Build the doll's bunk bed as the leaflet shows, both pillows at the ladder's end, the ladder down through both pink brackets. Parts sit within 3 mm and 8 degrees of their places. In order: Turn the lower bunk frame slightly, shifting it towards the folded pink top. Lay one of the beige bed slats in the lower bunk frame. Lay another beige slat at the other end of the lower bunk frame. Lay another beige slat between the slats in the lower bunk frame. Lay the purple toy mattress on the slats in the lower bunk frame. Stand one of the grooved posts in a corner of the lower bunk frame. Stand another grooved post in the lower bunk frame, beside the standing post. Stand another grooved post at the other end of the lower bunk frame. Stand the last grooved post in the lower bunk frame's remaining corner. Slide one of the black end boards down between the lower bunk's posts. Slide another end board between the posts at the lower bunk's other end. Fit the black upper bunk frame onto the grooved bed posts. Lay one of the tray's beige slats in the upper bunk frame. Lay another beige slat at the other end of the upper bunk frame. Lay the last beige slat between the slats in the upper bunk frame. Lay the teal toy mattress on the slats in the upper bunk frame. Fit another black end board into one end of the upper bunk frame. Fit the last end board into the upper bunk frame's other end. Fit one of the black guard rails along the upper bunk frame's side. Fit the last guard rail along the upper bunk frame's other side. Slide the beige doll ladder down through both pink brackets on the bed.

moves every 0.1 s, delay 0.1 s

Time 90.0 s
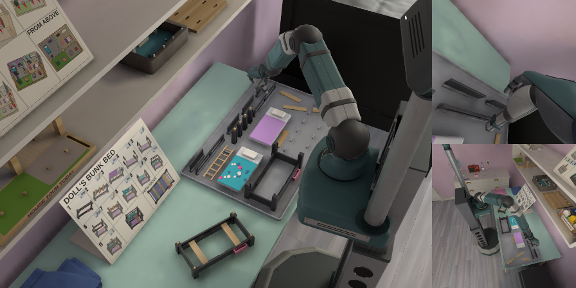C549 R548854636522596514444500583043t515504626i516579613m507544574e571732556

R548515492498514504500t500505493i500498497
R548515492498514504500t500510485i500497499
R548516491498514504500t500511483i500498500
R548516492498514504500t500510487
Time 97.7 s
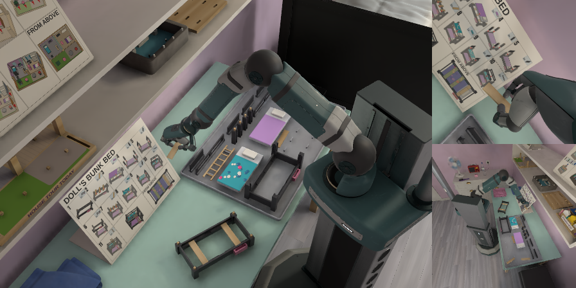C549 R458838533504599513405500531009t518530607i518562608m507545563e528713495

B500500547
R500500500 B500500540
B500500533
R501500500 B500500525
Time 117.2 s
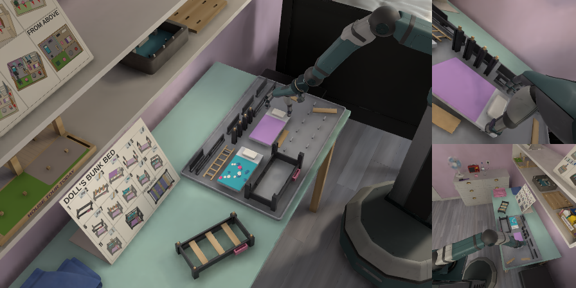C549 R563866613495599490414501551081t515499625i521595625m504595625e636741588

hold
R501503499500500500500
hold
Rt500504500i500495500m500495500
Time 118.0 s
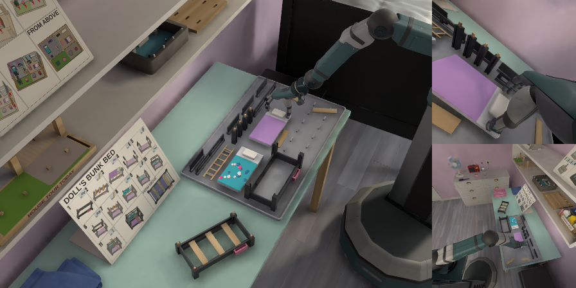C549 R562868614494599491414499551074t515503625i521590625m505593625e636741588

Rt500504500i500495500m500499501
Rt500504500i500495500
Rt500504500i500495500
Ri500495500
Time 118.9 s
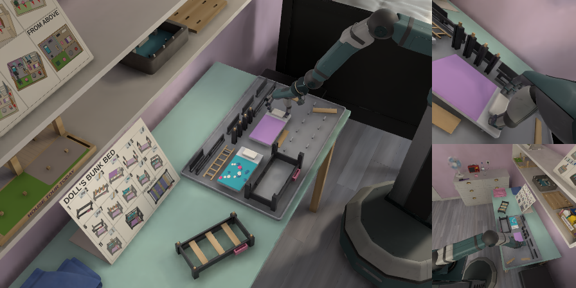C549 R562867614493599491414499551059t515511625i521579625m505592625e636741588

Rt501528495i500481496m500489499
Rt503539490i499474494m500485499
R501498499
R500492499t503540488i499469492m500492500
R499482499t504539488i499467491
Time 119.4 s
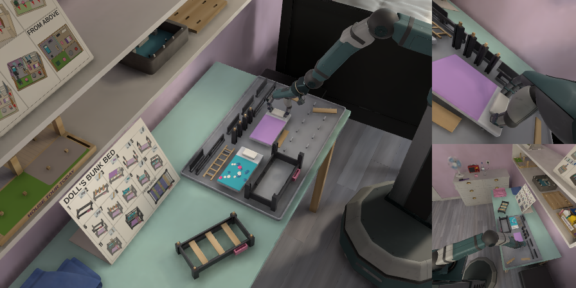C549 R563866613494599491414500551050t514516624i521580625m505582625e636740588

R500473499
R500466499
R500460499
R499456499
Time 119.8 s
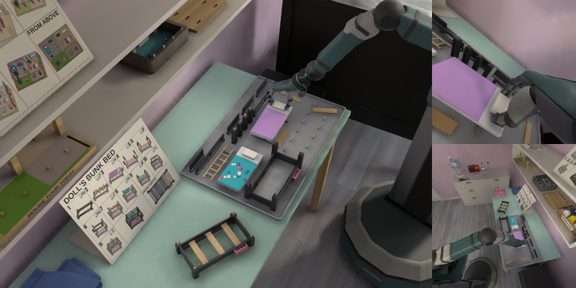C549 R563852613494599491414500551050t513516624i520580625m504582625e639728587

R500455499
R500465499
R500484499t506539488
R499497499
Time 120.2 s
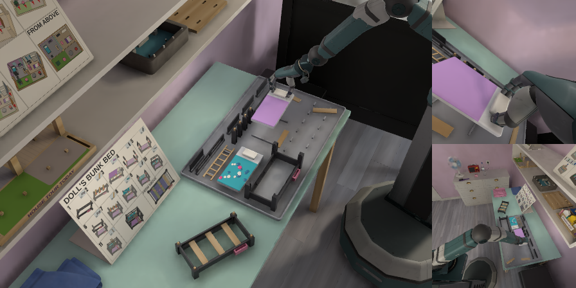C549 R563838613494599491414500551050t514516624i520580625m504582625e644718585

hold
hold
hold
hold
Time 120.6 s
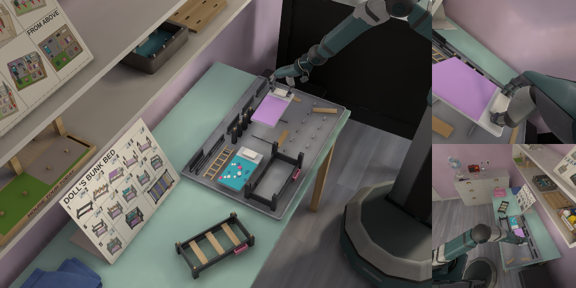C549 R563839613495599491414500551050t514516624i520580625m504582625e644718585

R499499498
hold
hold
hold
B501500500
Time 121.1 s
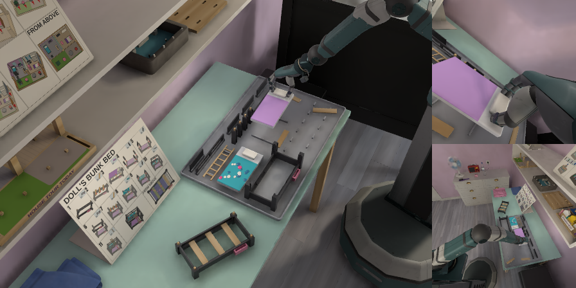C549 R563838613495599491414500551050t514516624i520580625m504582625e644718585

Rt507539488 B505500501
B511500502
B517500502
B522500503
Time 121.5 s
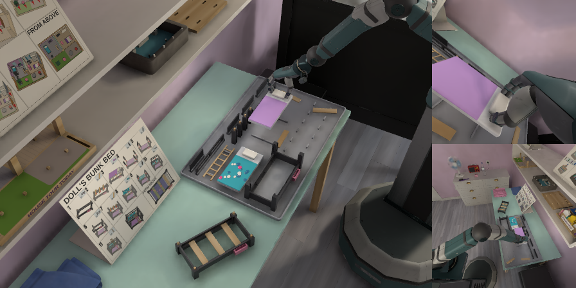C549 R559838610494599491414500551050t516516625i520580625m504581625e641718582

B528500504
B533500506
B538500506
B543500507
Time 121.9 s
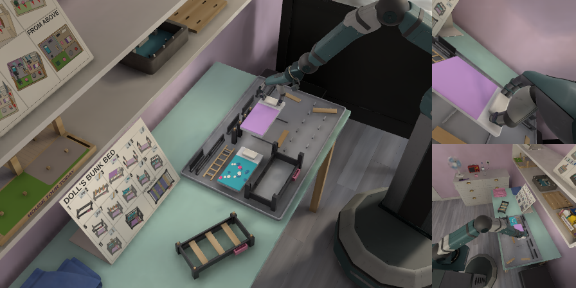C549 R549839597495599491413500550050t516516625i520580625m504581625e631718571

B548500507
Rt504539488 B552500508
B556501508
B559501509
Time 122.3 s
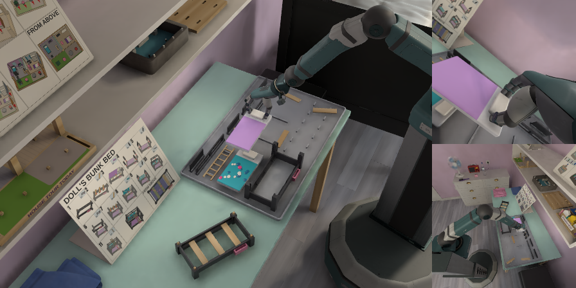C549 R533838577495599490412500548050t516516625i520580625m504581625e615718552

B563501507
B566500507
B568501508
B570501511
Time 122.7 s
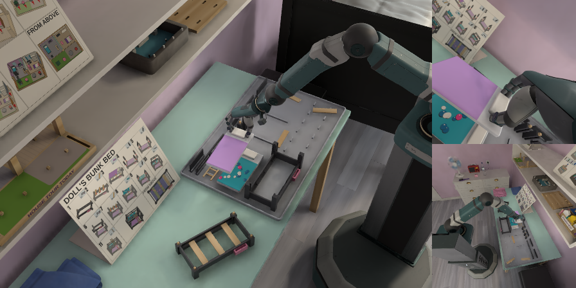C549 R514839552495599490411500545050t516516625i520580625m504581625e597718529

B572501510
Rt503539488 B574501509
B574501510
B574501509
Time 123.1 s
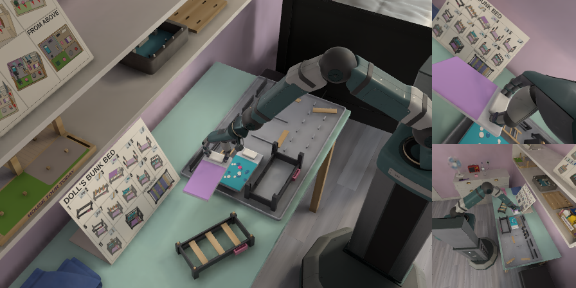C549 R493839522495599490409500542050t515516624i520580625m504581625e576718502

B574501509
B574501509
B573500509
B571500509
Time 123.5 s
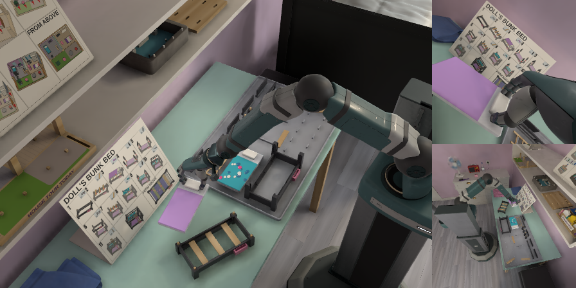C549 R472839492496599490408500540050t515516624i520580625m504581625e556718474

B569501511
B567501511
B565500508
B561500507
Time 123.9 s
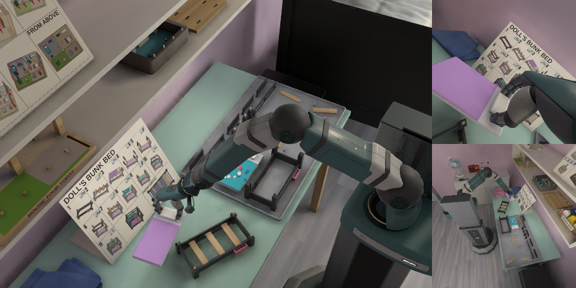C549 R455839463496599490407500537050t515516624i520580625m504581625e539718448

B558500509
B554501508
B550500507
B545500505
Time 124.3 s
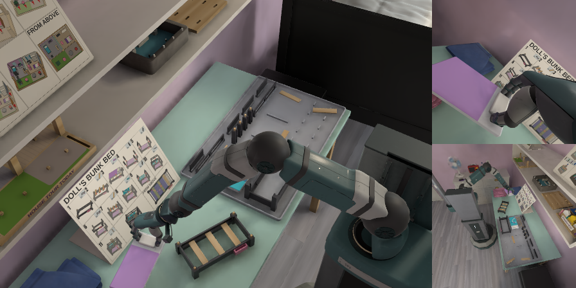C549 R441839439496599490406500535050t515516624i520580625m504581625e526718426

B541500506
B536500506
B530500505
B525500504
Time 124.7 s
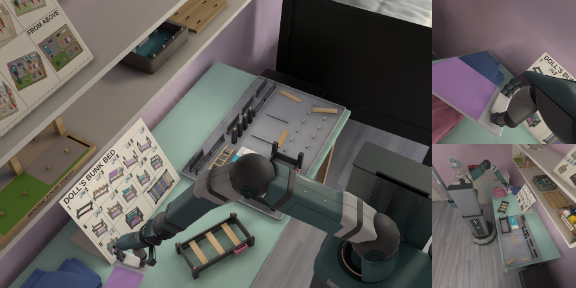C549 R432839424496599490406500534050t515516624i520580625m504581625e517718412

B519500503
B514500502
B508500501
hold
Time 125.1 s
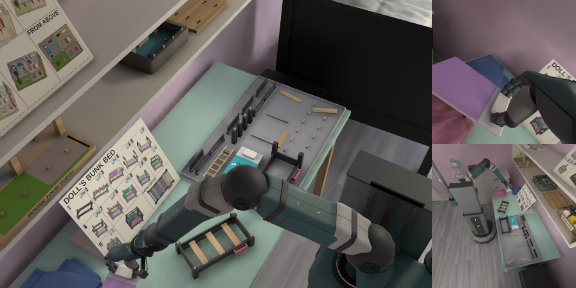C549 R428839417497599490406500533050t515516624i520580625m504581625e513718406

hold
R520502513499503500500
R539505525499506500500
R547505530499508501500
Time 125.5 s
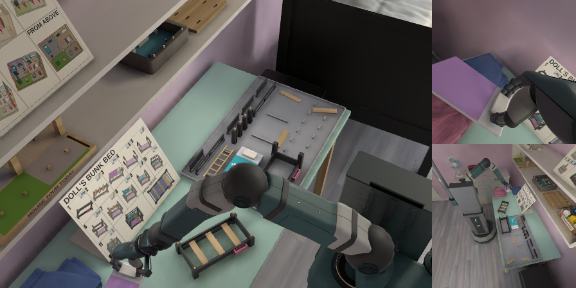C549 R436840423496599490407500538050t515516624i520580625m504581625e516715409

R547505530499508501500
R546506529499509500500
R546507529499509500500
R547506530500509500500
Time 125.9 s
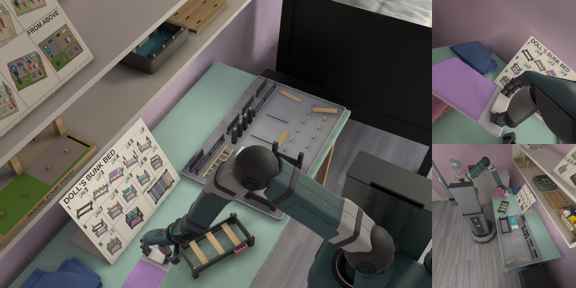C549 R456842435493599490413499550050t514516624i520580625m504581625e521710416

R547506531500510500500
R546506531499511500500
R547506530499511500500
R547506530500512500500
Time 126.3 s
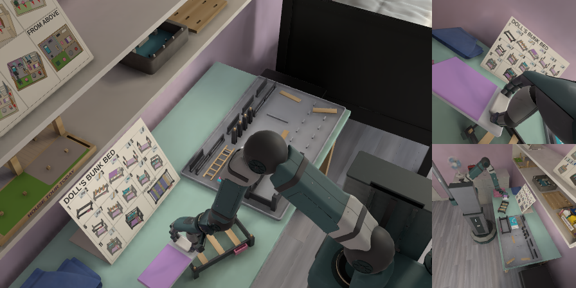C549 R477845448491599491422499563050t514516624i520580625m504581625e527708425

R547506531500512500500
R547507531500513500500
R547507531500513500500
R547506531500514500500
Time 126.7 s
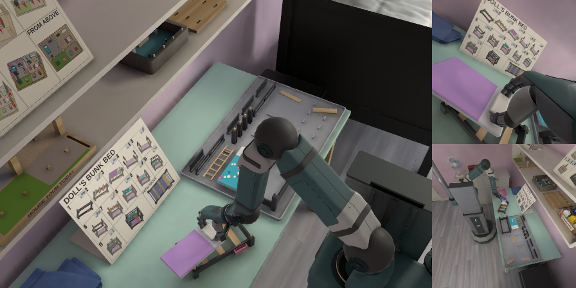C549 R497848460489599492436499577050t514516624i520580625m504581625e534709436

R544508529500514501500
R533516522500510500500
R519523513500505500500
R508517506500502500500
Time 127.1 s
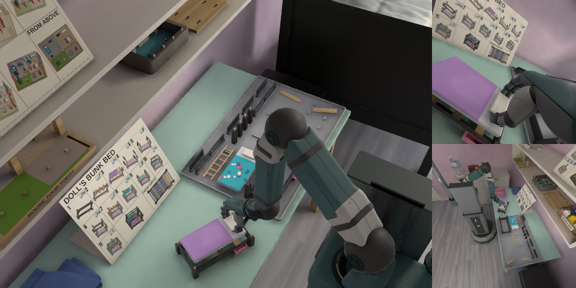C549 R511854469487599494448499585050t514516624i520580625m504581625e538715446

R503506503500501500500
hold
hold
hold
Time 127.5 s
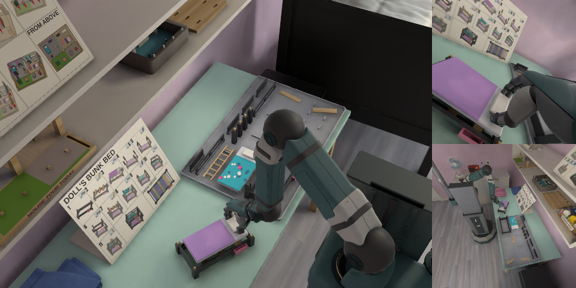C549 R512856470488599494449499586050t514516624i520580625m504581625e538716447

hold
hold
R499499499t506539488m499495500
hold
hold
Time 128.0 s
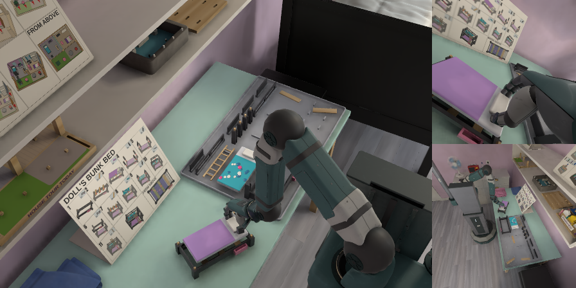C549 R512856470488599494449499586050t515516624i520580625m504581625e538716447

R498502499501499501500
R497505498
R498506498
R499505498
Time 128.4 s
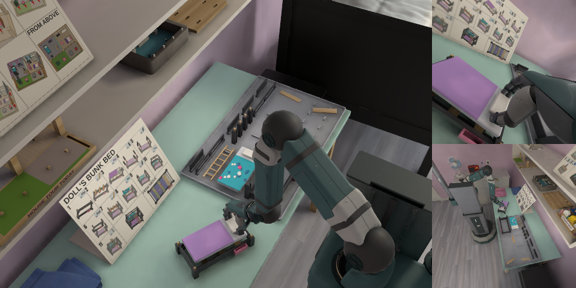C549 R511858469487599495448497585050t516516624i519580625m503581625e537718448

R499505499
R499506500
R500507499t503539488
R500507499
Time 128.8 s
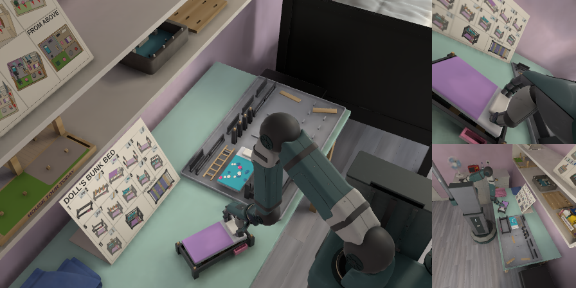C549 R511860469487599495448497585050t516516624i519580625m503581625e536721449

R499506499
R499508499
R499508499
hold
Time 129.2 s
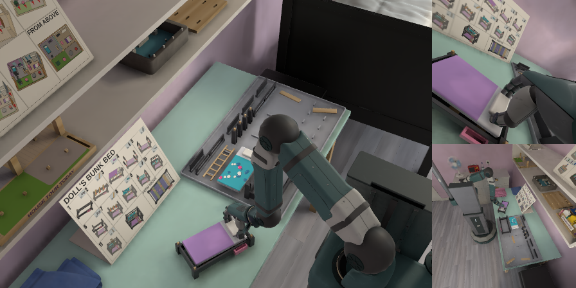C549 R511861470486599497448495585050t515514625i520579625m504581624e536723450

Ri501470492m500493499
hold
hold
R498502499497499497500
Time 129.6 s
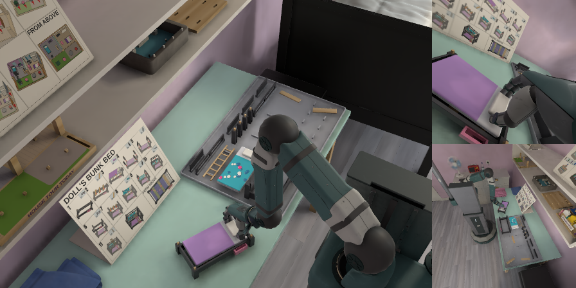C549 R511862470486599497448495585050t515514625i522578625m505580623e536723450

R497498499
R497495500497499497500
R498493500497498497500
hold
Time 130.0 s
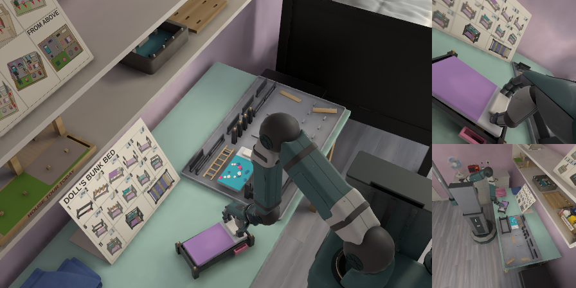C549 R511860470490599494447499584050t515515625i522579625m504580624e537720448

R499498499499499499500
R499499499
hold
hold
Rt505540488i498470492
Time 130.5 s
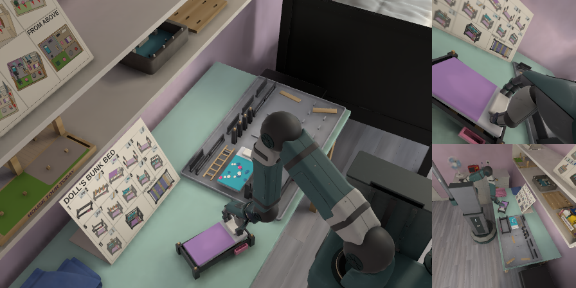C549 R511859470491599494446501584050t515515625i522579626m504580624e537719448

hold
hold
hold
R499498497500501502500
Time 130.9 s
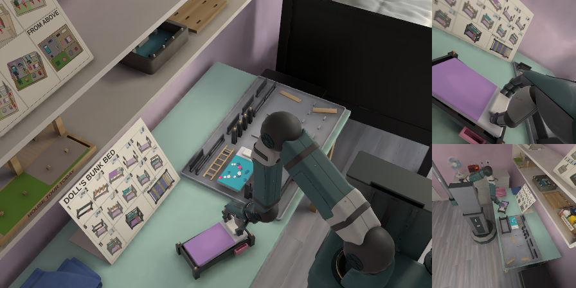C549 R511859470491599493446501584050t515515625i521579626m504580624e537719448

R500497497500502503500
R500497498
hold
hold
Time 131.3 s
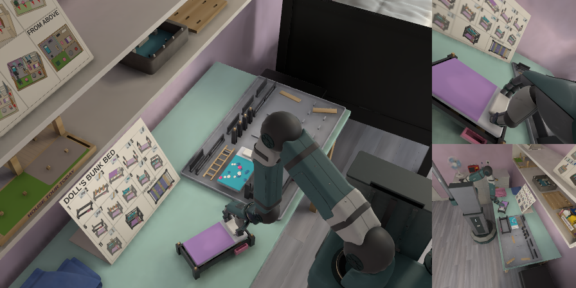C549 R511858469489599494447499585050t515515625i521579626m504580624e537719448

hold
R500502499t506540488m501493500
R500505499
R500506499
R500506499
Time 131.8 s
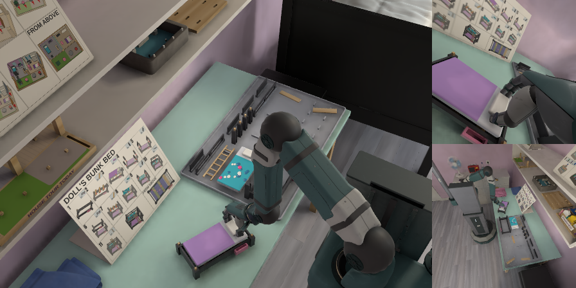C549 R511860469489599494447499585050t515515625i521579626m505580624e537720448

R499506500
R499506500
hold
hold
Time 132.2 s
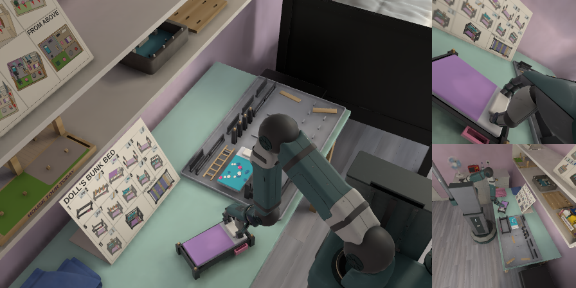C549 R511862469489599494447499585050t515515625i521579626m505580625e536723449

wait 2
Rt503521496i499484497m500496499
Rt499500500i500499500m500499500
Rt500498500i500502500m500502500
Rt500496500i500504500m500505500
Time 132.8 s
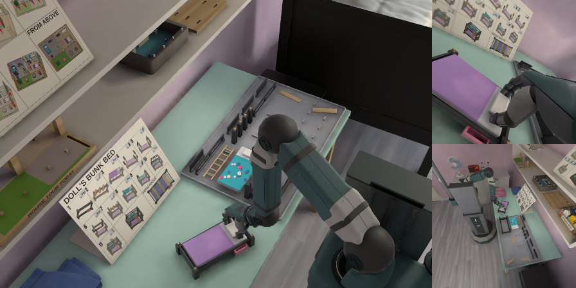C549 R511862469488599494447499585052t515513625i521580626m505580625e536723449

Rt500493499i500507500m500508500
Rt500495500m500506501
R500494500t500498500i500501500m500500501
R500481500t500502500i500498500m500496500
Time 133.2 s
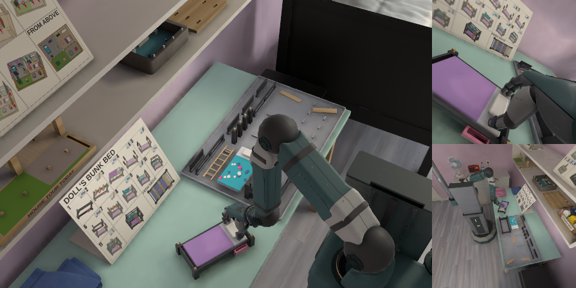C549 R511862469488599494448499585065t515507624i521586626m505588625e536722449

R500468500
R500459500t500502500
R500465499500500500500
R500483499t500501500
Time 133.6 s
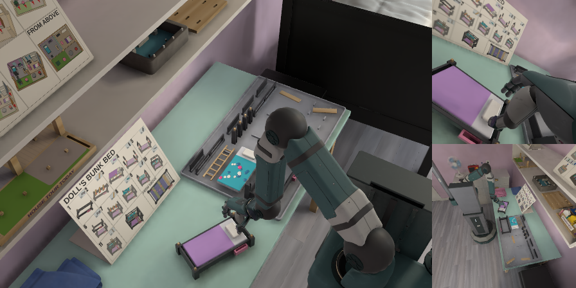C549 R511848469488599494448499585060t515509624i521584626m505584625e542708442

hold
hold
R500500500
hold
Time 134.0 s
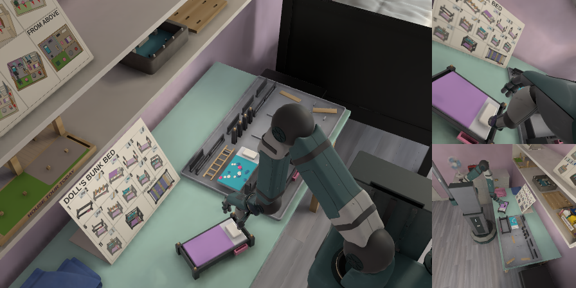C549 R511846469488599494448499585059t515510624i521584626m505584625e542707442

hold
R501500501
hold
hold
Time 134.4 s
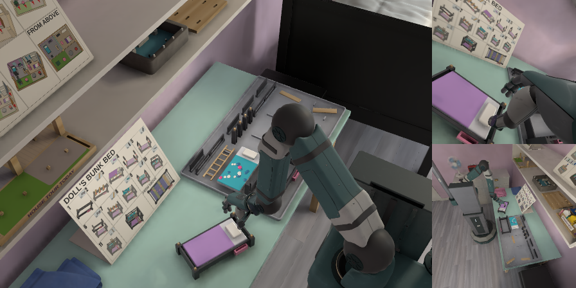C549 R511846469488599494448499585059t515510624i521584626m505584625e542707442

hold
Ri500501500
Rt500495501i499506501m499489497
Rt500487500i497514500m500468479
Rt500481499i495516499m501463461
Rt500483498i495515497m502474456
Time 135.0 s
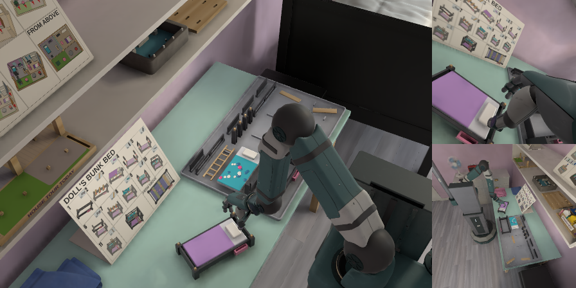C549 R511846469488599494448499585061t515502625i519594626m504561613e542707442

Rm501490474
Rm501497490
Rm500499495
hold
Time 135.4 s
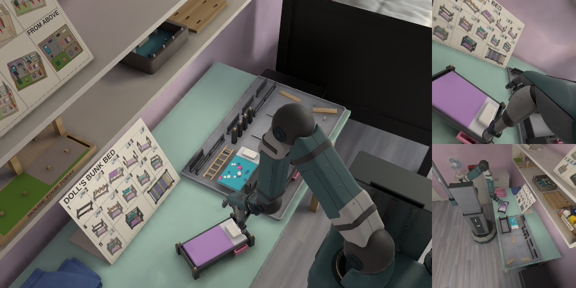C549 R511846469488599494448499585071t515488623i515606624m506543579e542707442

hold
hold
hold
B494500500
B483500500
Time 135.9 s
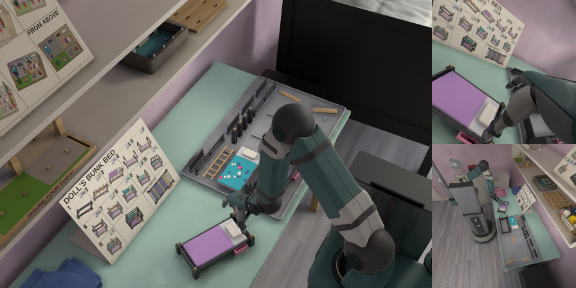C549 R511846469488599494448499585072t515488623i515606624m506543575e543707443

R501500502 B472500500
B463500500
B454500500
B446500500
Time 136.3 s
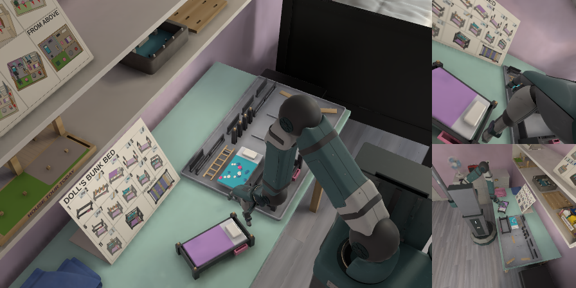C549 R518846480489599494448499585072t515488623i515606624m506543575e551707456

B440500500
B436500500
B434500499
B432500499
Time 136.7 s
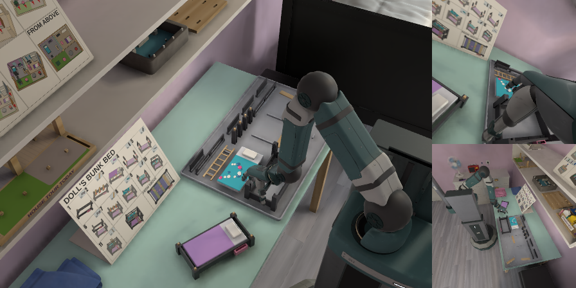C549 R533846503488599494448499585072t515488623i515606624m506543575e566707479

B433500500
B435500500
B439500500
B445500500
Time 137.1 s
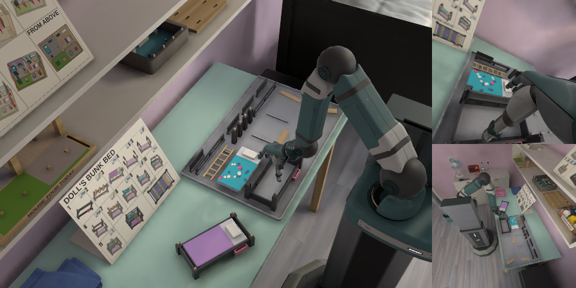C549 R548846527488599494448499585072t515488623i515606624m506543575e581707502

B453500500
B461500499
B470500500
B480500500
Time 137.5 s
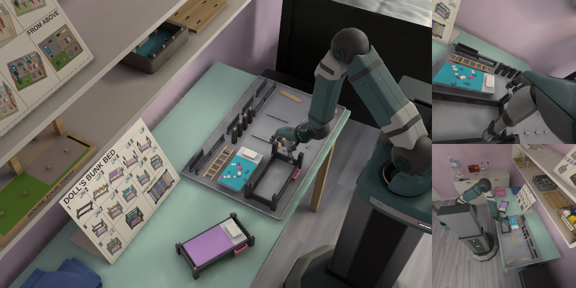C549 R559846544488599494448499585072t515488623i515606624m506543575e590707517

B491500500
hold
hold
R500500500 B500500500
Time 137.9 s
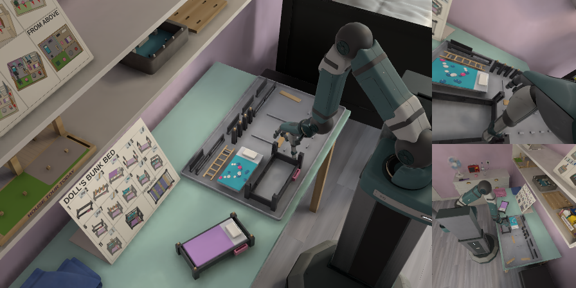C549 R560846546488599494448499585072t515488623i515606624m506543575e592707519

hold
hold
R482501512502494498500t500503501i500494502
R464502524505488495500t500512502i500482502
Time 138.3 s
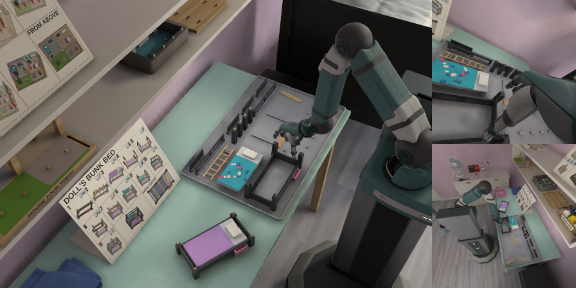C549 R560846547489599494447499585071t515488623i515606624m506543575e591707519

R457503530505486494500t500511501
R456503529505487494500t500513500i500488500
R457502528506487495500t500509499i500491499
R458502528506487495500t500511500i500489500
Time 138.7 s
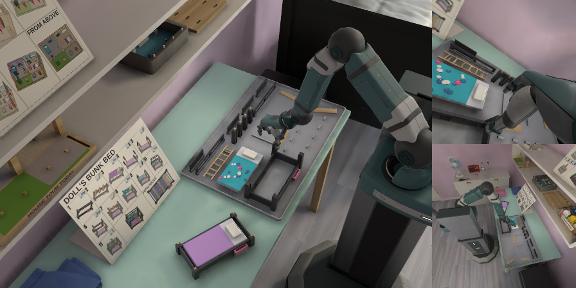C549 R542847560499600501431499572048t515502624i515587626m506543575e586713520

R457502529506487495500t500514500i500488500
R456503529506487495500t500513500i500488500
R457503528506488495500t500511500i500495500
R461502526506489496500t500505500
